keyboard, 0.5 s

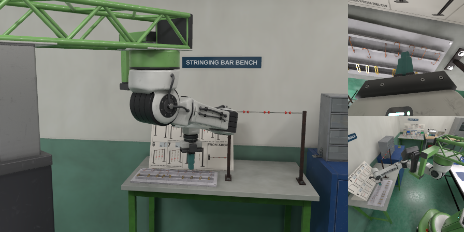R 80 470 1589, 1 100 0, 97 -1 23, 0. Base. Camera 1337, 0 14 99, 100 0 0

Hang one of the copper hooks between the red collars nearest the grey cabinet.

> f9 w3 j1
